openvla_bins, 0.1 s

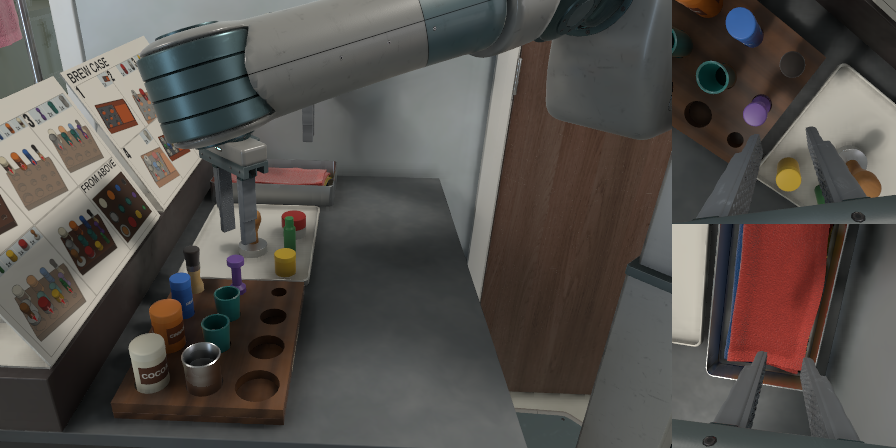R -67 -221 1364, -2 89 45, 3 -45 89, 39. L -167 10 949, -1 89 46, -69 -34 64, 50. Base. Camera 571, 1 -89 -46

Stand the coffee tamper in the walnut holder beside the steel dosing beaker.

128 128 128 128 128 128 77 128 121 143 128 128 128 102 128 128 128
